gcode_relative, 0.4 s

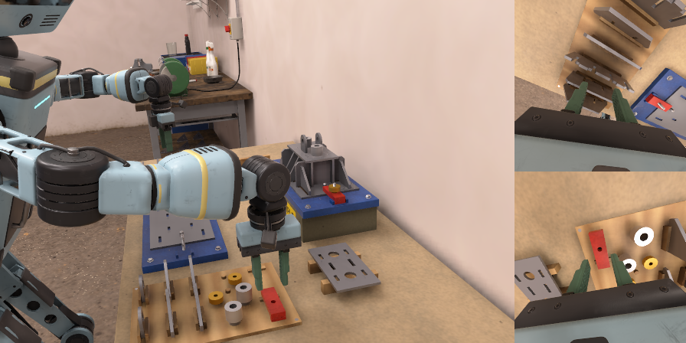R 576 -428 58, 0 0 -100, -100 0 0, 39. L 427 382 128, 0 -1 -100, 26 -96 1, 46. Base. Camera 411 -1134 536, 20 92 -33, 97 -24 -7

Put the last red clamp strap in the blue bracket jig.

T1 G91 G1 X-2.2 Y-2.1 Z-29.9 A0.1 B0.0 C-0.6 S38.7
